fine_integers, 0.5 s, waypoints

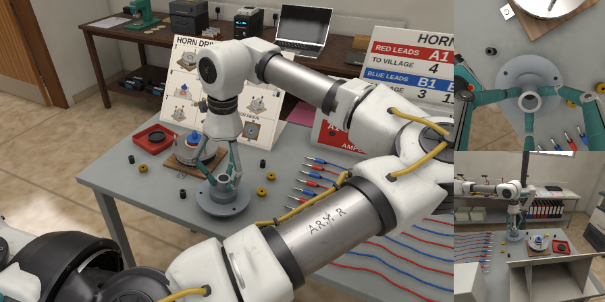R 486 -160 892, 0 0 -100, 39 -92 0, 28, tips 0 -20 198, 18 11 199, -18 10 199. Base. Camera 0 -333 1385, 75 25 -61, 32 -95 0
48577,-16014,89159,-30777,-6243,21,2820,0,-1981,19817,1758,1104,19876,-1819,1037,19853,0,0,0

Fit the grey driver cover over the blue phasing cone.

53562,-11098,99871,-30652,-6685,33,1317,0,287,19023,-1221,-661,18585,1107,-656,18596,-6,-6,0
